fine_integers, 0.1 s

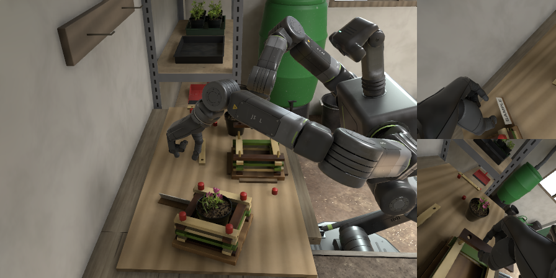R 460 -22 143, -2 0 -100, -1 -100 0, 8, tips 16 31 124, 16 62 126, 7 45 62, -10 43 56, -22 42 51. L 660 228 185, 0 0 -100, -97 25 0, 21, tips 15 -22 124, 15 -72 125, 6 -43 74, -10 -40 66, -21 -39 59. Base. Camera 564 981 709, 4 -85 -53, -100 -3 -2
45961,-2196,14302,31390,-203,-309,755,1594,3112,12423,1589,6247,12566,660,4487,6235,-1038,4291,5597,-2213,4196,5061,65983,22777,18492,19272,-24796,21,2052,1537,-2205,12444,1532,-7201,12535,580,-4313,7412,-983,-4025,6602,-2136,-3917,5940,0,0,0

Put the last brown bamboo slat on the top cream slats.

46048,-2113,12762,31406,-122,-360,0,1789,4736,11912,1820,4523,11977,654,4510,6318,-1074,4239,5581,-2173,4197,5049,66013,22789,18462,19267,-24785,16,2065,1556,-2259,12448,1513,-7153,12530,568,-4322,7432,-985,-4050,6636,-2112,-3920,5951,1,-7,1
